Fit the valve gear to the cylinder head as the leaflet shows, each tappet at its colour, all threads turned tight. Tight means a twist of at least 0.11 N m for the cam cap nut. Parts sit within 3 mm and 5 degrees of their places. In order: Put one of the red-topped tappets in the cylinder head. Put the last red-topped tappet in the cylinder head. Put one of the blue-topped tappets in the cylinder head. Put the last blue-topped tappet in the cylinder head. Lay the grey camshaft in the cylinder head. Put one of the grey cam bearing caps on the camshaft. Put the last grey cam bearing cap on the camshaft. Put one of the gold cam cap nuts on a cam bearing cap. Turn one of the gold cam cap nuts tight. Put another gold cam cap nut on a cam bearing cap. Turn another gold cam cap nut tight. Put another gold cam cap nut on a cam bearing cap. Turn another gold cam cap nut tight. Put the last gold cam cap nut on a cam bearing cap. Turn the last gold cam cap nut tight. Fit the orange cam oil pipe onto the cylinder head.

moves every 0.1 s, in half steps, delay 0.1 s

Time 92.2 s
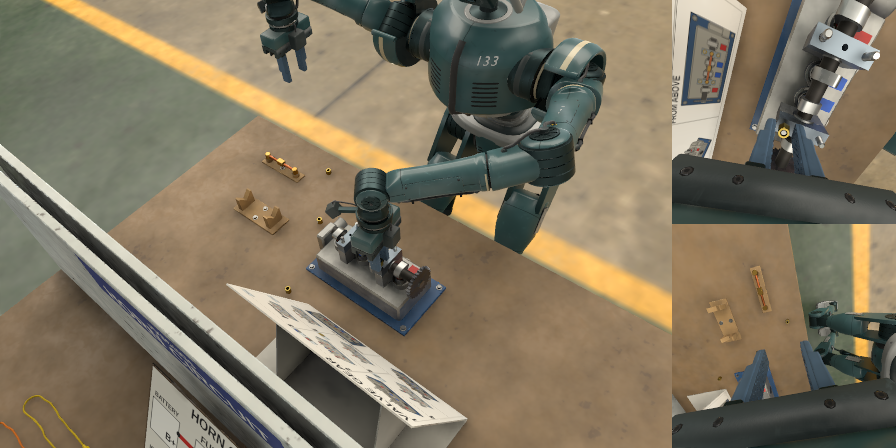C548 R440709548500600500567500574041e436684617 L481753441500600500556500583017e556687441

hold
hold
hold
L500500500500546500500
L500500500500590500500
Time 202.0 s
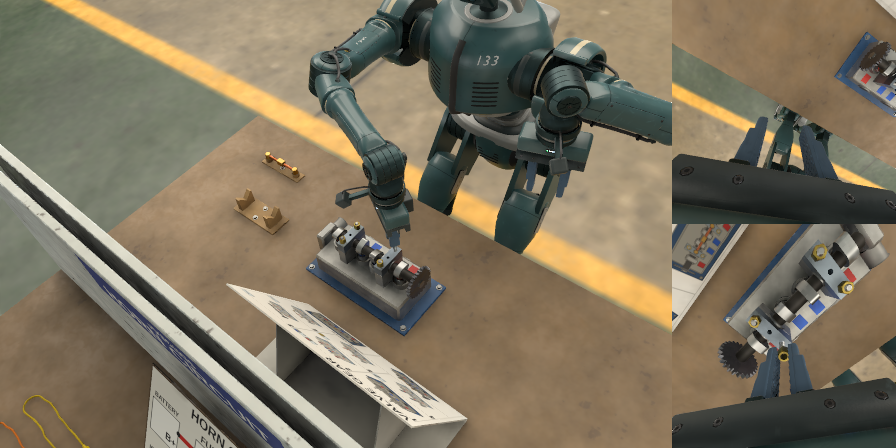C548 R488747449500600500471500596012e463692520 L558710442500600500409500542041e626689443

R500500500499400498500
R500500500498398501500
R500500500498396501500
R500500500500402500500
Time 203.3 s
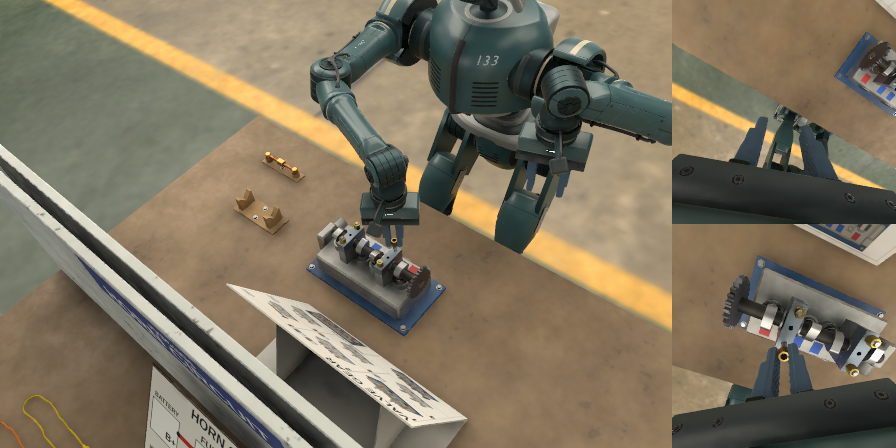C548 R488748449500600500401500513012e463695520 L558710442500600500409500542041e626689443

R500512500
R500510500
R500510500
R500512500
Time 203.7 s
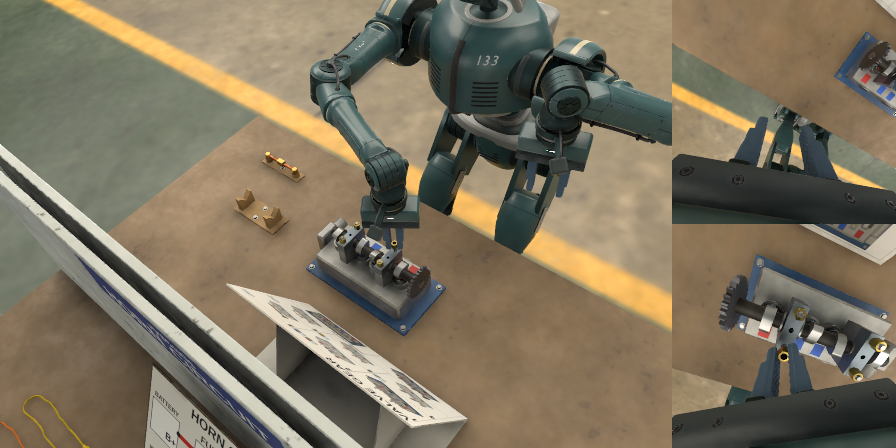C548 R488750449500600500401500513012e462697520 L558710442500600500409500542041e626689443

R500512500
R500510500
R500500500
hold
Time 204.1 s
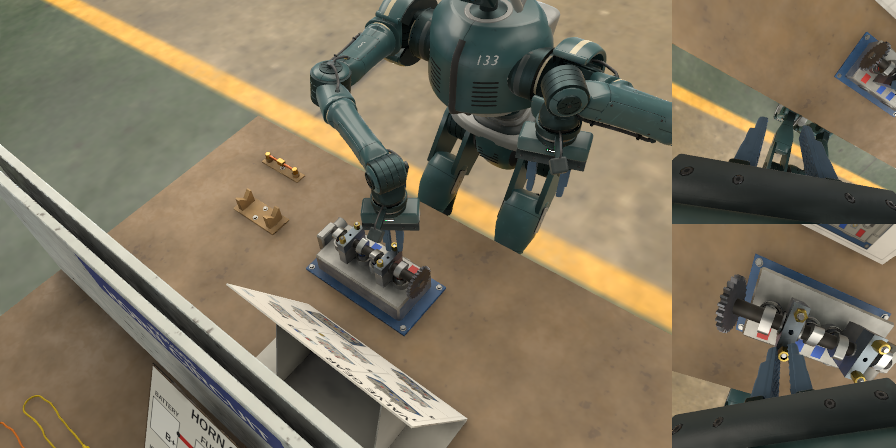C548 R488752449500600500401500513012e462697519 L558709442500600500409500542041e626688443

hold
hold
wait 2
R500500500500544500500
R500500500500590500500
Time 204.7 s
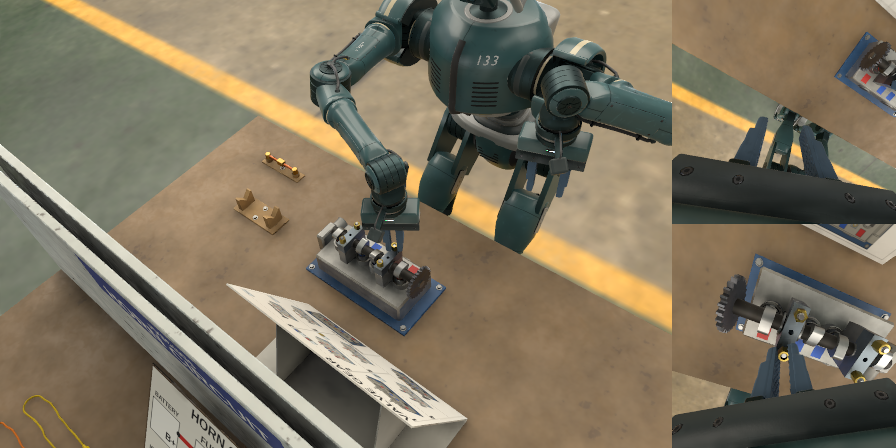C548 R488752449500600500401500513012e462697520 L558710442500600500409500542041e626689443

R500500500502608499500
R500500500502610499500
R500500500500610500500
R500500500500610500500
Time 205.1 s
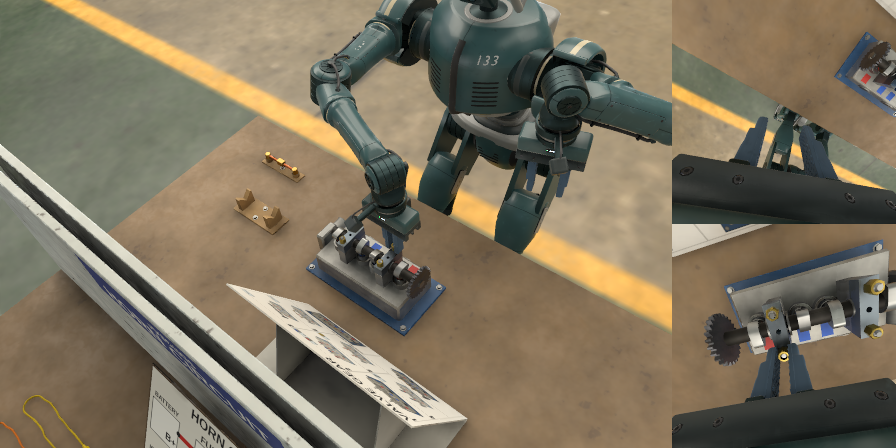C548 R488752449500600500435500576012e462697520 L558710442500600500409500542041e626689443

R500500500502610499500
R500500500503610500500
R500500500503608500500
R500500500501610502500
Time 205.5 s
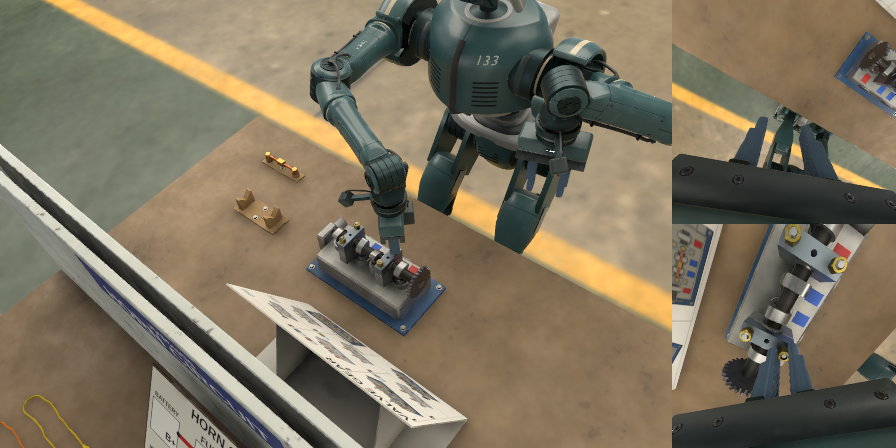C548 R488752449500600500511500599012e463695520 L558710442500600500409500542041e626689443

R500500500501610502500
R500500500501610502500
R500500500501610502500e504484505
R500500500501610502500
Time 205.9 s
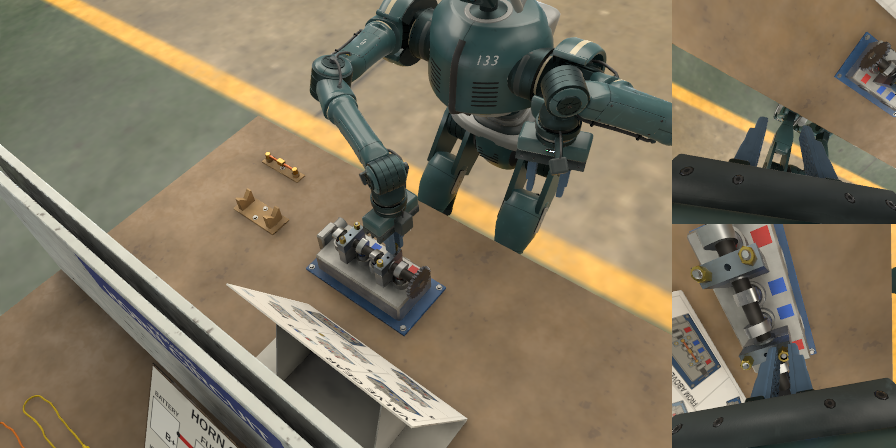C548 R488752449500600500580500560012e463694520 L558710442500600500409500542041e626689443

R500500500501610502500
R500500500500610500500
R500500500500608500500
R500500500501608502500
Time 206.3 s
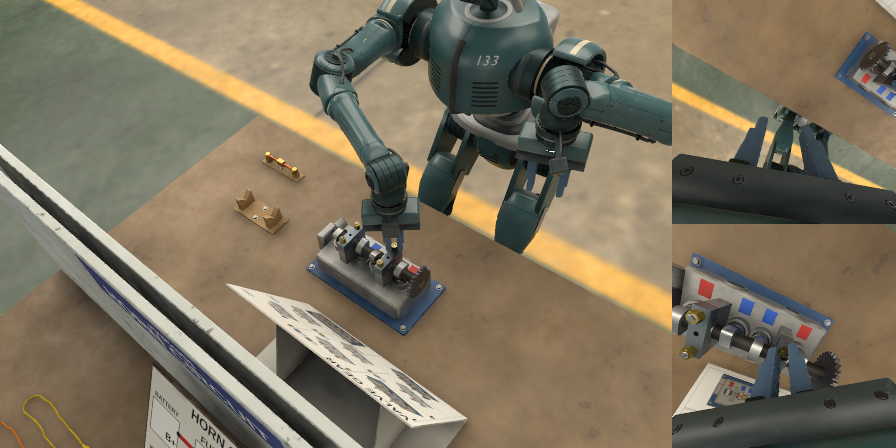C548 R488752449500600500598500483012e464691520 L558710442500600500409500542041e626689443

R500500500500610500500
R500500500500610500500
R500502500502610499500
R500502500502608499500
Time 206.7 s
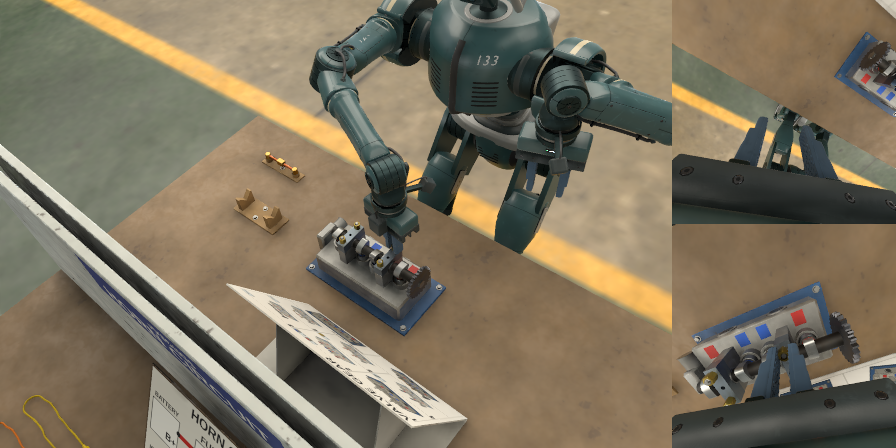C548 R488752449500600500555500416012e465689520 L558710442500600500409500542041e626689443

R500502500501608502500e510484500
R500502500501610502500
R500502500502612499500
R500502500502604499510
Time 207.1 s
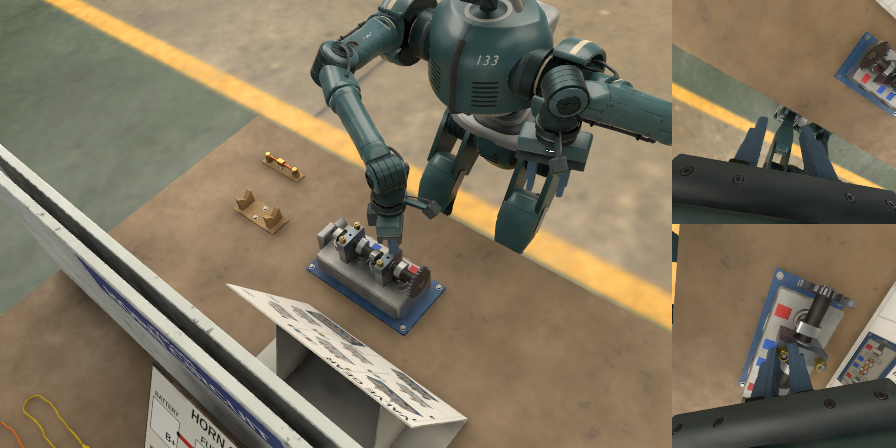C548 R488752449500600500477500403012e466686520 L558710442500600500409500542041e626689443

R500502500500564500500
R500500500500522500500
hold
R500500500500494500500
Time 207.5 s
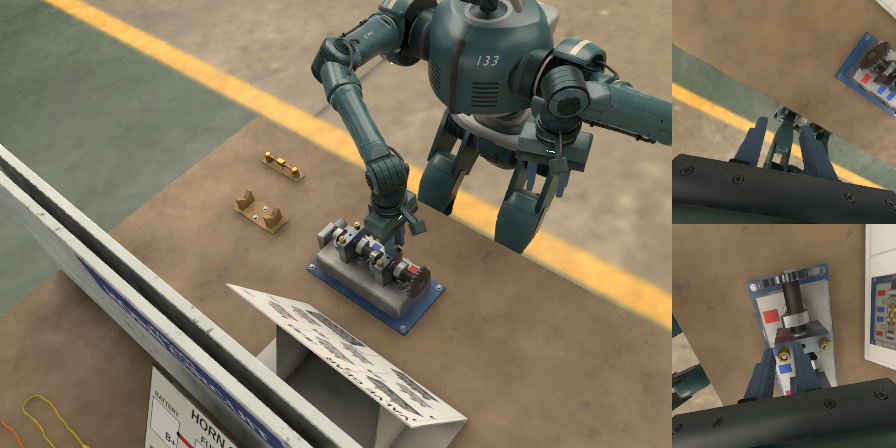C548 R488752449500600500433500425022e467684520 L558710441500600500409500542041e626689443

R500500500500456500500
R500500500500414500500
R500500500500394500500
R500500500500392500500
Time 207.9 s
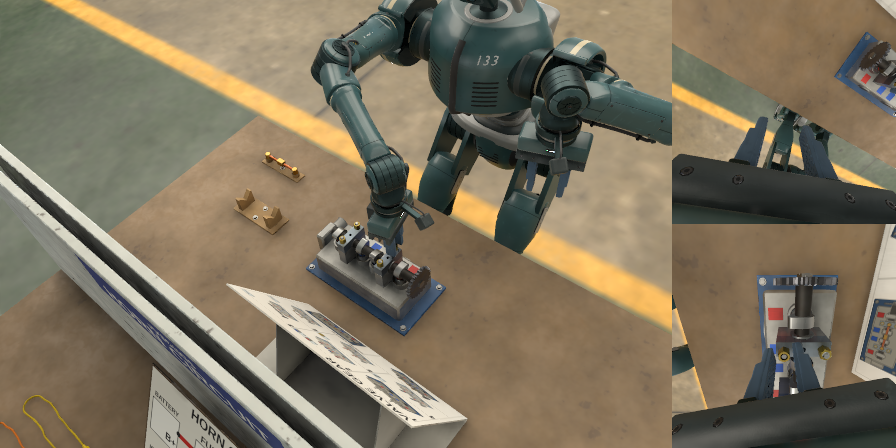C548 R488752449500600500461500408022e466686520 L558710442500600500409500542041e626689443

R500500500500392500500
R500500500499394498500
R500500500499392498500
R500500500498392501500
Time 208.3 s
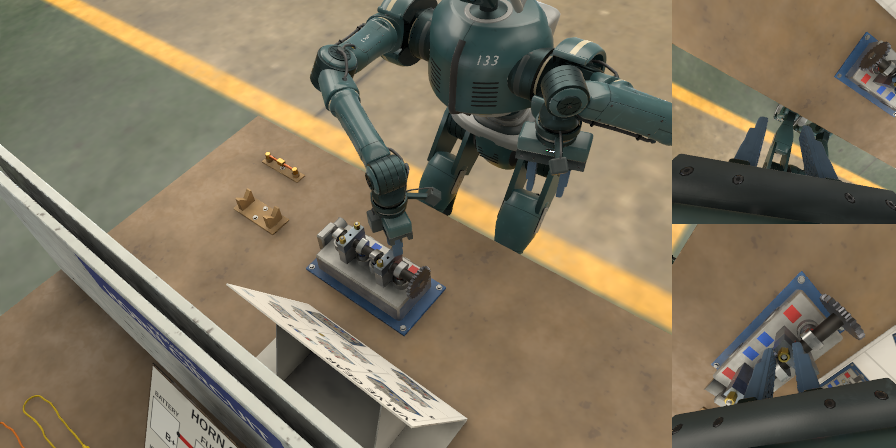C548 R488752449500600500538500408022e465689520 L558710442500600500409500542041e626689443

R500500500498394501500
R500500500500392500500
R500500500499392498500
R500500500499392498500
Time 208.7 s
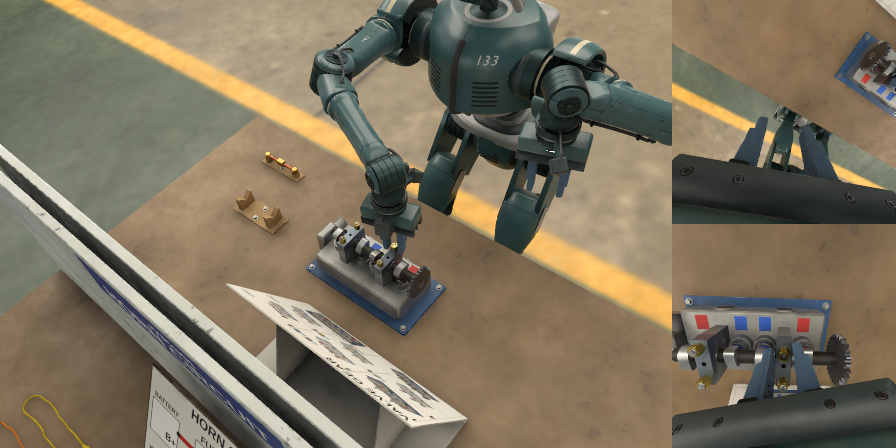C548 R488752449500600500593500464022e464691520 L558710442500600500409500542041e626689443

R500500500500392500500e500502500
R500500500498392501500
R502500499498392501500
R500502500500392500500
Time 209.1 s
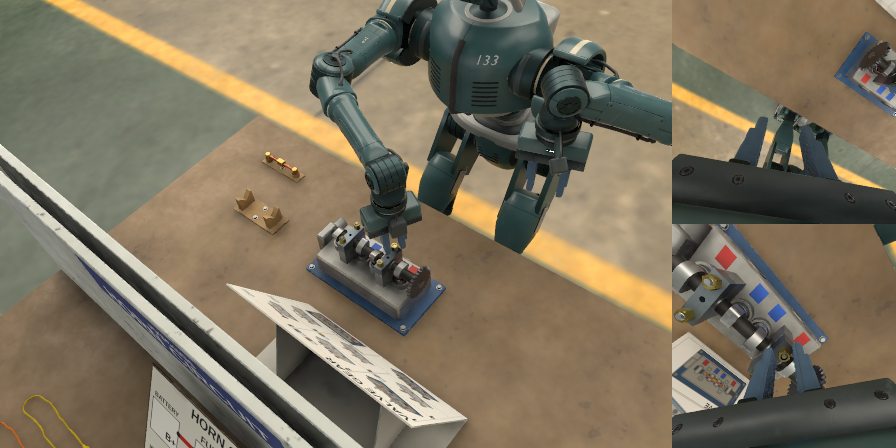C548 R488752449500600500591500542022e463693520 L558710442500600500409500542041e626688443

R500500500500392500500
R500500500499392498500
R500500500499392498500
R497500500500392500500
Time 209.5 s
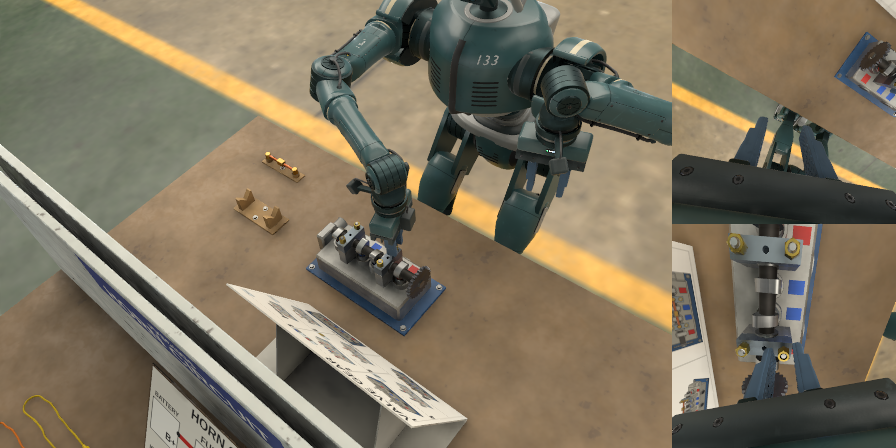C548 R488752449500600500532500595022e463695520 L558710442500600500409500542041e626688443

R500500500500392500500
R500500500500392500500
R500500500500392500500
R500500500500392500500
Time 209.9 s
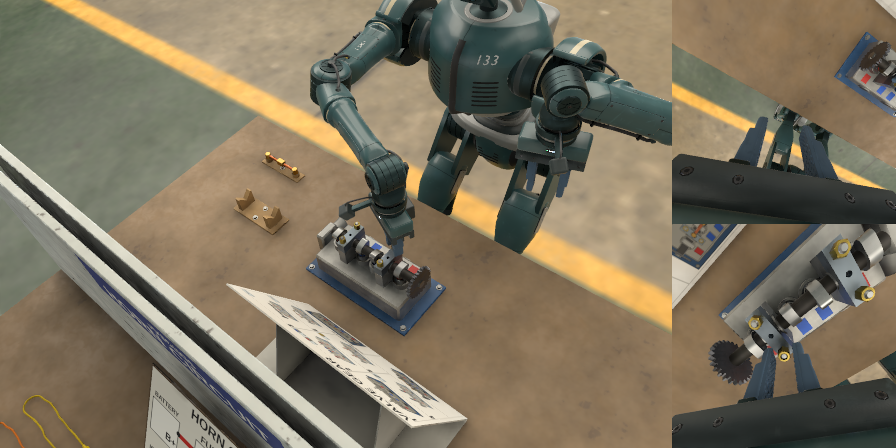C548 R488752449500600500454500589022e462697519 L558710442500600500409500542041e626688443

R500500500499392498500
R500500500499400498500
R500500500498436501500
hold
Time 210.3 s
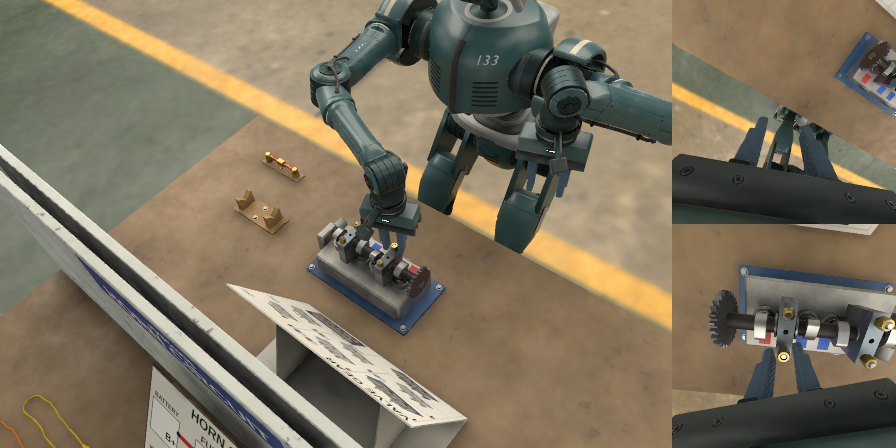C548 R488752449501600500405500530022e462698519 L558710442500600500409500542041e626688443

hold
R500500500500500500478
hold
hold
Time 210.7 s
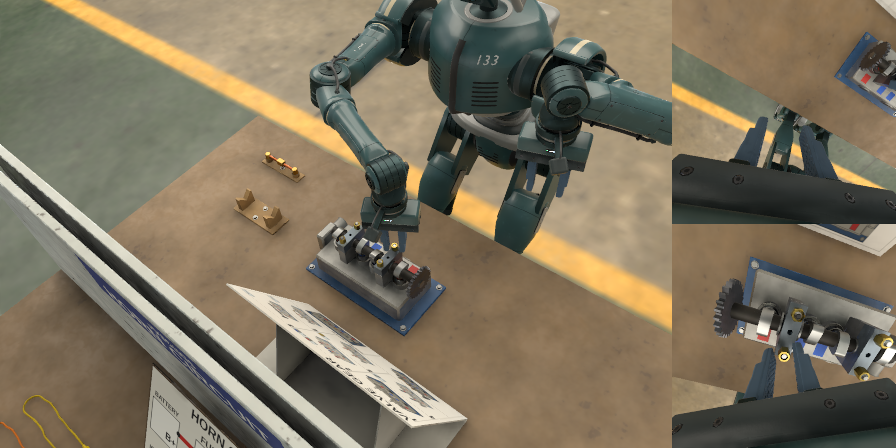C548 R488752449500600500402500520019e462698519 L558710442500600500409500542041e626688443

hold
hold
hold
R500500500502546499500
R500500500502590499500
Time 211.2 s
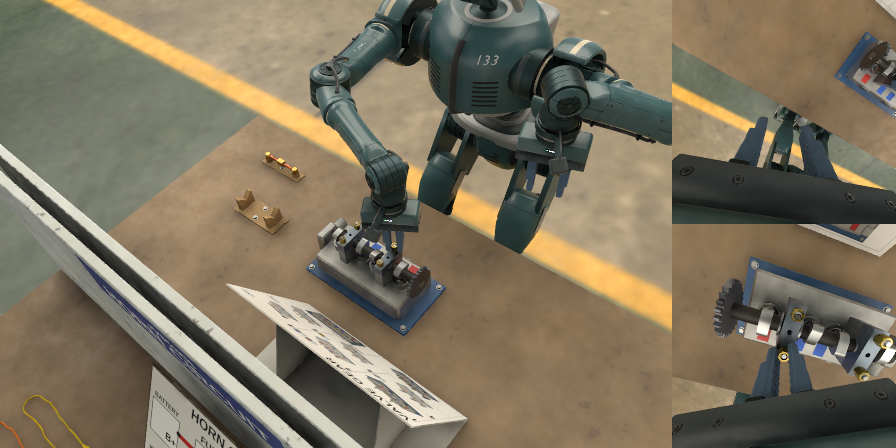C548 R488752449500600500402500520012e462698519 L558710442500600500409500542041e626688443

R500500500500606500500
R500500500500608500500
R500500500500608500500e503488498
R500500500500608500500
